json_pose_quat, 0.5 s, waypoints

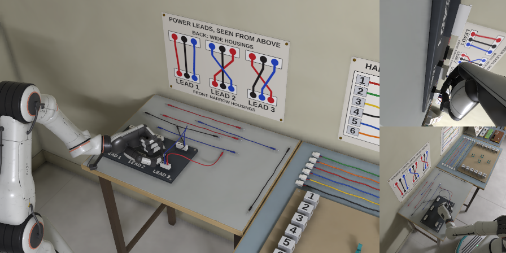R 599 80 828, 38 -85 -36, 92 39 6, 0, tips 16 60 154, 26 75 157, 9 63 89, -15 61 79, -31 59 72. Base. Camera -66 -1007 2030, 45 62 -64, 78 -62 -6
{"arm": {"position": [0.599, 0.080, 0.828], "rotation": [0.484, 0.470, 0.678, -0.293], "gripper": 0.000, "thumb": [0.016, 0.060, 0.154], "index": [0.026, 0.075, 0.157], "middle": [0.009, 0.063, 0.089], "ring": [-0.015, 0.061, 0.079], "little": [-0.031, 0.059, 0.072]}, "base": [0.000, 0.000, 0.000]}

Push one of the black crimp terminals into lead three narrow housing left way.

{"arm": {"position": [0.597, 0.076, 0.825], "rotation": [0.480, 0.465, 0.679, -0.303], "gripper": 0.001, "thumb": [0.016, 0.057, 0.154], "index": [0.026, 0.077, 0.157], "ring": [-0.014, 0.061, 0.078], "little": [-0.030, 0.059, 0.072]}}
